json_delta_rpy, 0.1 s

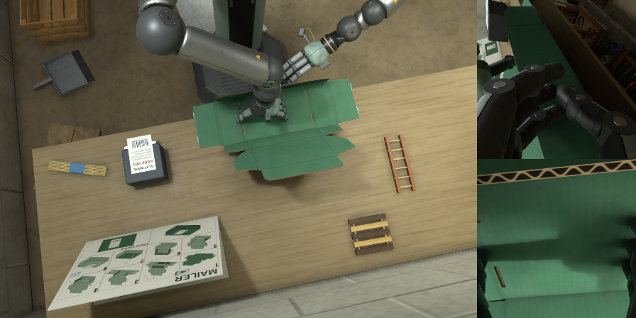R 496 -40 876, 2 1 -100, 1 100 1, 126, tips 0 -77 144, 23 75 146, 0 75 147, -23 74 146. L 387 64 918, 29 -83 -47, -28 40 -88, 0, tips 0 8 144, 23 -2 146, 0 -6 147, -23 2 144. Base. Camera 846 -193 2009, -19 4 -98, 19 98 0

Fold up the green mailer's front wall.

{"left": {"position": {"x": 4.7, "y": -0.5, "z": -0.4}, "rotation": {"roll": 2.9, "pitch": 2.4, "yaw": 1.0}}}
